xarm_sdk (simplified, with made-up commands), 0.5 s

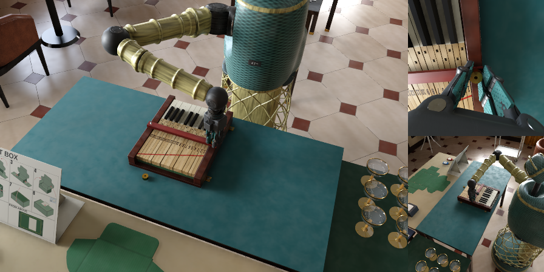R 607 -78 893, 0 0 -100, 44 90 -1, 22. Base. Camera 1642 158 2050, -66 -18 -73, -28 96 2
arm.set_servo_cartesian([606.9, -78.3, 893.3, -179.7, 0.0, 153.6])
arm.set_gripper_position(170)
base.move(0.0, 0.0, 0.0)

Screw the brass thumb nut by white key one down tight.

arm.set_servo_cartesian([608.4, -79.2, 894.0, -179.7, 0.5, 97.6])
arm.set_gripper_position(262)
